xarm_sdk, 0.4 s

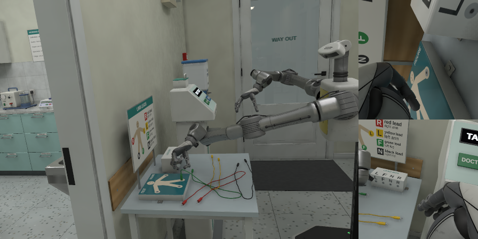R 525 -194 277, 1 43 -91, 100 0 1, 104, tips 9 -10 133, 25 112 135, 6 113 135, -11 113 131. L 831 275 70, -24 65 -72, -94 -35 0, 10, tips 17 -32 122, 18 -69 124, 7 -47 79, -11 -43 70. Base. Camera 393 1563 652, 31 -92 -23, -95 -30 -8
right.set_servo_cartesian([525.3, -194.3, 277.0, 179.5, -25.2, 90.0])
right.set_gripper_position(850)
right.move_thumb(8.8, -10.0, 133.1)
right.move_index(24.9, 112.3, 134.9)
right.move_middle(6.5, 112.7, 135.3)
right.move_ring(-11.4, 113.1, 131.3)
left.set_servo_cartesian([830.7, 274.8, 69.6, -179.8, 44.2, -69.3])
left.set_gripper_position(78)
left.move_thumb(16.7, -32.3, 122.0)
left.move_index(17.9, -69.5, 123.6)
left.move_middle(7.1, -46.6, 78.6)
left.move_ring(-10.9, -42.9, 69.7)
base.move(0.0, 0.0, 0.0)

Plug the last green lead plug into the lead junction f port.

right.set_servo_cartesian([526.1, -192.5, 276.2, 179.8, -25.1, 89.9])
right.move_thumb(8.8, -9.9, 133.1)
right.move_index(24.9, 112.2, 134.9)
right.move_middle(6.5, 112.7, 135.4)
left.set_servo_cartesian([818.5, 259.1, 70.7, -180.0, 19.9, -63.7])
left.set_gripper_position(75)
left.move_thumb(16.4, -32.0, 122.0)
left.move_index(18.3, -70.1, 123.6)
left.move_middle(7.1, -46.7, 79.1)
left.move_ring(-10.9, -43.1, 71.4)
base.move(0.0, -0.1, 0.0)
